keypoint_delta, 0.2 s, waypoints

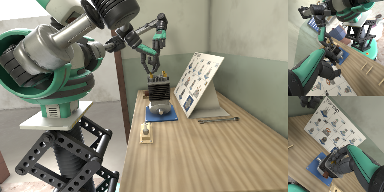R 20 132 807, -1 100 1, 99 1 15, 5, tips 15 37 124, 24 58 125, 5 56 123, -10 42 57, -22 42 51. L 77 65 1023, 0 100 0, 34 0 94, 20, tips 15 -30 124, 24 -65 126, 7 -64 125, -10 -40 66, -21 -39 59. Base. Camera 347, -3 30 95, 100 9 0

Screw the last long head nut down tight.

R499499501496500501505500501t496499499i500503500m500500498r500499500l500499500 L500500501500501500500501500t500500501i501500500m500500500r500500500l500500499 B500500500
